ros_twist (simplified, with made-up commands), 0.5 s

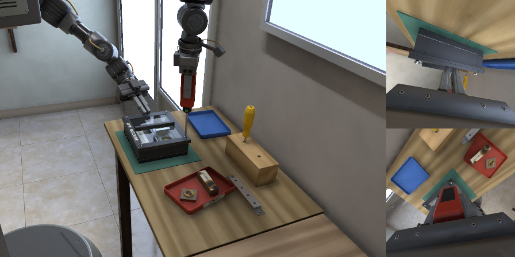R 458 -351 228, 0 0 -100, -77 -64 0, 42. L 456 -147 75, -8 -89 -45, 100 -10 1, 6. Base. Camera -219 -1026 658, 63 59 -50, 71 -70 6

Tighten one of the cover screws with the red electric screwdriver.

right_twist: {linear: {x: 0.000, y: 0.000, z: -0.001}, angular: {x: 0.00, y: 0.00, z: 0.00}}
right_gripper: {position: 0.032}
left_twist: {linear: {x: 0.000, y: 0.000, z: 0.000}, angular: {x: 0.00, y: 0.00, z: 0.00}}
left_gripper: {position: 0.008}
cmd_vel: {linear: {x: 0.000, y: 0.000}, angular: {z: 0.000}}
